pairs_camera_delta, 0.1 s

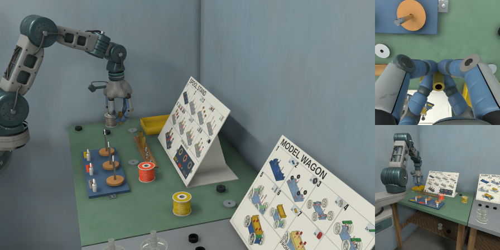R -266 -29 1637, 2 91 40, 44 -37 82, 8, tips 0 -12 157, 14 0 157, 0 15 157, -14 0 157. Base. Camera 1544, 0 -92 -39

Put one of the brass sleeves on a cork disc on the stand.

position x=-32 y=-2 z=-52 rotation rx=+0.1 ry=+0.9 rz=+0.9 grip=-8 thumb thumb_x=+0 thumb_y=+12 thumb_z=-6 index index_x=-17 index_y=+0 index_z=-9 middle middle_x=+0 middle_y=-19 middle_z=-10 ring ring_x=+16 ring_y=+0 ring_z=-9
